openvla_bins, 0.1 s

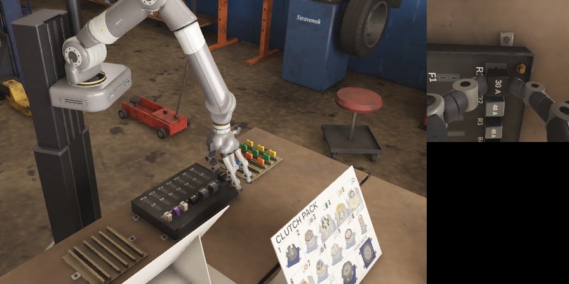R 32 112 1551, 3 88 48, 75 30 -59, 21, tips 0 -23 175, 30 95 176, 0 21 177, -30 101 175. Base. Camera 983, 2 -86 -52

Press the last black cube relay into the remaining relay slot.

128 129 129 128 128 128 10 128 128 128 128 128 128 128 128 128 128 128 128 128 128 128
